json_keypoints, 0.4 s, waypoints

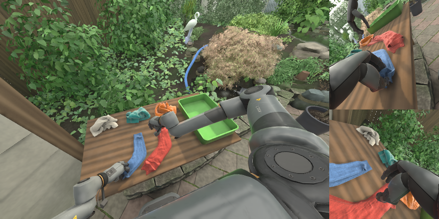R 517 -100 123, -1 0 -100, 91 42 -1, 40, tips 17 19 124, 26 75 125, 6 75 125, -15 75 121. L 356 146 17, 8 -10 -99, -57 81 -13, 13, tips 18 -36 121, 25 -64 124, 6 -67 123, -14 -66 121. Base. Camera 125 -26 748, 64 -23 -73, -33 -94 0
{"right": {"points": [518.4, -100.5, 243.1, 490.3, -112.6, 123.3, 544.7, -87.4, 122.9], "thumb": [16.7, 18.6, 123.7], "index": [26.1, 75.1, 124.7], "middle": [5.6, 75.0, 124.9], "ring": [-15.1, 75.3, 121.2]}, "left": {"points": [345.9, 157.3, 136.0, 346.5, 159.2, 14.9, 365.5, 132.0, 19.1], "thumb": [18.1, -35.9, 121.1], "index": [25.1, -64.4, 123.5], "middle": [5.6, -67.4, 123.4], "ring": [-14.3, -66.0, 121.1]}, "base": [0.0, 0.0, 0.000]}

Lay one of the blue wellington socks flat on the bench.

{"right": {"points": [518.6, -100.5, 243.1, 490.0, -112.5, 123.3, 544.9, -87.6, 122.9], "thumb": [16.8, 19.2, 123.8], "index": [26.4, 75.1, 124.7], "middle": [5.6, 75.1, 124.8], "ring": [-15.5, 75.3, 121.2]}, "left": {"points": [346.0, 156.7, 135.6, 351.4, 152.3, 15.1, 365.6, 132.0, 19.1], "thumb": [18.0, -39.4, 120.1], "index": [25.1, -60.8, 122.5], "middle": [5.6, -62.8, 123.5], "ring": [-14.3, -61.9, 121.1]}}
